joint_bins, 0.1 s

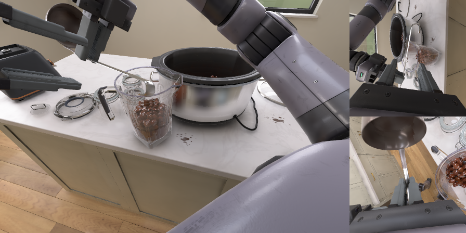R joints 100 24 -63 77 -72 91 43, 490 -48 325, 6 56 -82, 32 -79 -52, 12. L joints 138 37 -108 118 -61 27 -77, 387 -22 351, 32 -79 -51, -21 47 -86, 50. Torso joints 421. Camera 131 -41 438, 65 -37 -67, -50 -87 0

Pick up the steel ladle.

128 128 128 129 128 128 128 1 129 120 123 125 124 121 134 82 128
